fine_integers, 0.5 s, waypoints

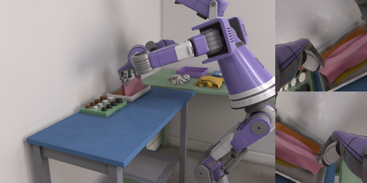R 624 -89 102, 0 0 -100, 100 8 0, 0, tips 15 32 124, 19 46 124, 6 45 63, -10 43 56. L 597 86 100, 0 0 -100, -100 -8 0, 0, tips 16 -45 122, 16 -60 124, 7 -45 62, -10 -44 55. Base. Camera -249 1374 484, 49 -83 -27, -86 -50 -2
62388,-8930,10163,-21341,-23024,51,0,1547,3240,12432,1936,4631,12419,649,4508,6263,-1029,4283,5562,59670,8631,10004,23033,-21326,-16,0,1562,-4452,12232,1577,-6005,12376,659,-4483,6243,-992,-4353,5545,0,0,0

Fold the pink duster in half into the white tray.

64542,-8806,8412,-21361,-23031,20,0,1661,4771,11963,1957,3353,11809,651,4510,6254,-1025,4215,5596,61888,8731,8169,23039,-21340,18,0,1672,-5220,11936,1691,-5145,12088,652,-4464,6313,-992,-4360,5548,-5,5,0
